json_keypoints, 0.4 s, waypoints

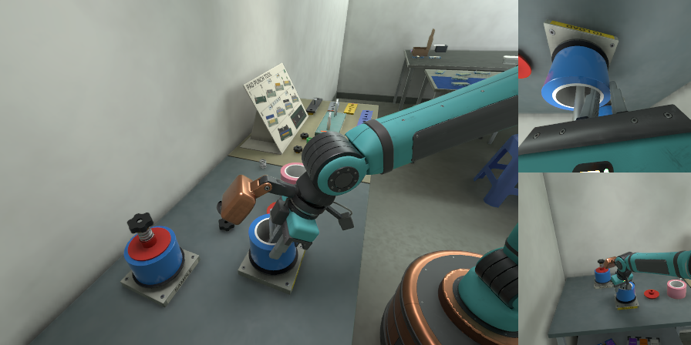R 613 452 110, 35 25 -90, -58 81 0, 19. Camera 448 736 527, 47 -68 -56, -84 -54 -5
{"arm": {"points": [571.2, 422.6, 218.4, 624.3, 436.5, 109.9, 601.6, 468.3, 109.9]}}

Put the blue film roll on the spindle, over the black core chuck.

{"arm": {"points": [569.9, 422.4, 209.7, 618.2, 443.3, 101.4, 606.0, 460.4, 101.2]}}
